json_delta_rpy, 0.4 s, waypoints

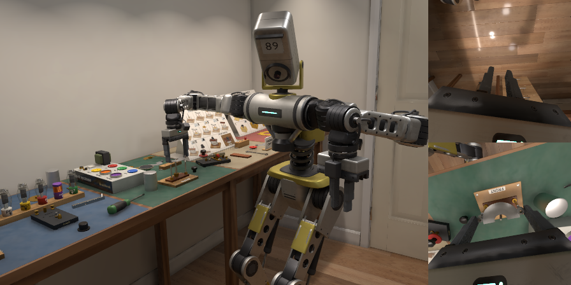R 316 -331 109, -1 4 -100, 97 24 0, 100. L 384 487 147, -1 0 -100, 6 100 0, 26. Base. Camera 1155 981 501, -61 -77 -21, -78 63 -4

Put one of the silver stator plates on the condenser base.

{"right": {"position": {"x": -0.1, "y": 2.2, "z": -12.0}, "grip": 0.82}, "left": {"position": {"x": 0.0, "y": 0.0, "z": -0.1}}, "base": {"forward": -0.1, "left": 0.0, "turn_left": 0.0}}
